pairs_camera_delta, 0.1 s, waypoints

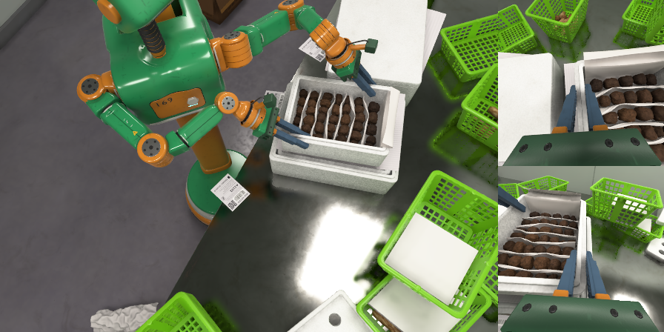R 144 -66 922, 87 37 32, -25 90 -36, 16. L 333 -210 963, 69 43 59, -25 90 -36, 15. Camera 1011, -10 -40 -91

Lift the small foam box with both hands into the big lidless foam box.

R: position x=+0 y=+3 z=+2 rotation rx=+0.0 ry=+0.3 rz=+0.3 grip=-6 | L: position x=-1 y=+1 z=+3 rotation rx=+0.0 ry=+0.4 rz=+0.4 grip=-7
